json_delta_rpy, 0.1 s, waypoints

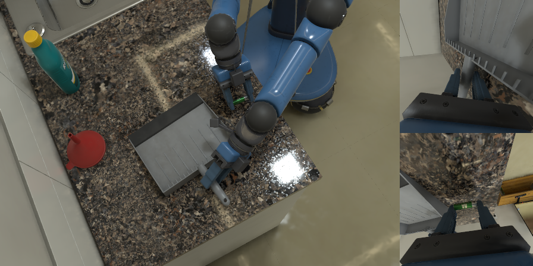R 618 -34 52, 40 34 -85, -66 75 -1, 49. L 862 -46 45, 73 -40 -56, -40 41 -82, 30. Camera 1072 89 1090, -30 -18 -94, -30 95 -9

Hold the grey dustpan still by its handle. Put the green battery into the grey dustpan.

{"right": {"position": {"x": -4.8, "y": -7.8, "z": 75.0}, "rotation": {"roll": 1.3, "pitch": -4.0, "yaw": -1.7}, "grip": 0.41}, "left": {"position": {"x": 0.3, "y": 0.7, "z": 0.0}, "rotation": {"roll": -0.1, "pitch": 0.8, "yaw": 0.1}, "grip": 0.00}}
